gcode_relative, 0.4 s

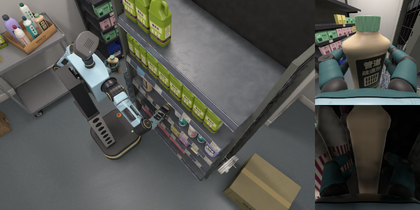R 520 -354 103, 96 26 -1, 26 -96 0, 49, tips 19 -32 130, 19 33 131, -19 33 131, -19 -32 131. L 287 197 135, 94 35 0, 35 -94 -1, 79, tips 19 48 131, 19 -47 131, -19 -47 131, -19 47 131. Base. Camera -176 -1018 1655, 28 39 -88, 77 -63 -3

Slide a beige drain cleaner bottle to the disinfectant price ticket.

T1 G91 G1 X-68.5 Y27.9 Z0.1 A0.2 B-0.4 C16.3 S34.1
T2 G91 G1 X0.0 Y0.0 Z0.0 A0.0 B0.0 C0.0 S63.9
T2 M100 (index) 1.0 0.0 0.0
T2 M100 (middle) 1.0 0.0 0.0
T2 M100 (ring) 1.0 0.0 0.0
